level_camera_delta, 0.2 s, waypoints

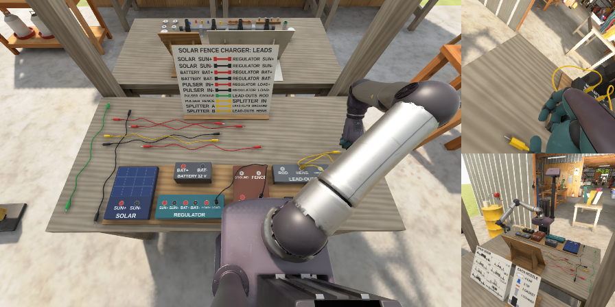R 496 712 418, 0 100 0, 4 0 -100, 12, tips 17 28 106, 18 67 108, 6 44 75, -10 40 67, -21 39 60. Base. Head 0 62. Camera 1642, 0 88 47, 100 0 0

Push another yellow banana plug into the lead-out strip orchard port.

R486567503500500500499t500500500i500499500m500500500r500500500l500500500 B500500500
